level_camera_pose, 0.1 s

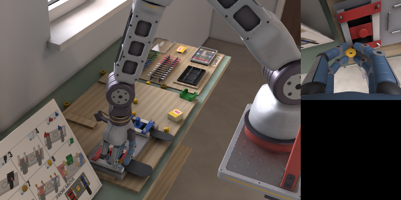R -42 826 897, 0 100 0, 60 0 80, 11, tips 19 -13 147, 18 14 147, -18 13 146, -18 -14 147. Camera 899, 4 56 83, 100 -6 0
R489706474500600500560500580011t500500500i500500500m500500500r500500500

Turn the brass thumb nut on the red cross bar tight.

R489706474500600500509500600011t500499499
